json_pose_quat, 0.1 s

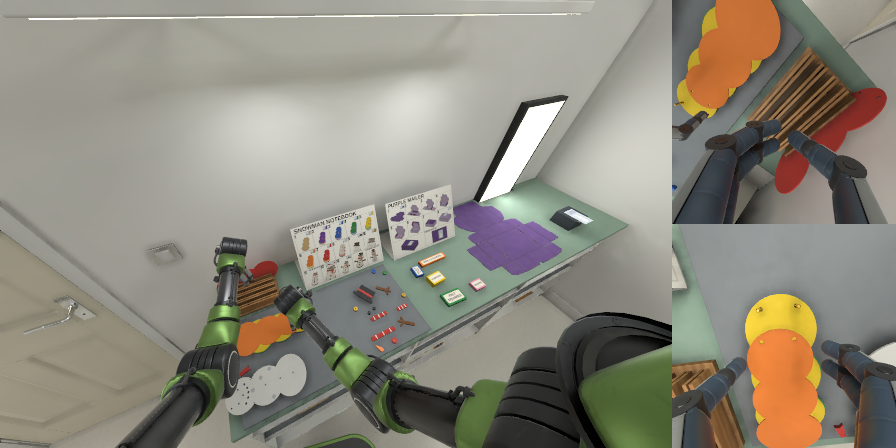R 570 56 935, -1 0 -100, -98 -18 1, 81, tips 0 -50 145, 12 48 147, -12 48 147. L 706 224 1031, 0 -11 -99, 65 75 -9, 7, tips 0 13 146, 12 -12 146, -12 -11 147. Base. Camera 117 -17 1819, 72 -16 -68, -21 -98 0
{"right": {"position": [0.570, 0.056, 0.935], "rotation": [0.004, 0.768, -0.640, -0.005], "gripper": 0.081, "thumb": [0.000, -0.050, 0.145], "index": [0.012, 0.048, 0.147], "middle": [-0.012, 0.048, 0.147]}, "left": {"position": [0.706, 0.224, 1.031], "rotation": [0.018, 0.348, 0.936, -0.054], "gripper": 0.007, "thumb": [0.000, 0.013, 0.146], "index": [0.012, -0.012, 0.146], "middle": [-0.012, -0.011, 0.147]}, "base": [0.000, 0.000, 0.000]}

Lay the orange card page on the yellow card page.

{"right": {"position": [0.571, 0.056, 0.935], "middle": [-0.012, 0.049, 0.147]}, "left": {"position": [0.752, 0.240, 1.025], "rotation": [0.054, 0.558, 0.828, 0.000], "gripper": 0.008, "thumb": [0.000, 0.013, 0.145], "index": [0.012, -0.011, 0.147]}}
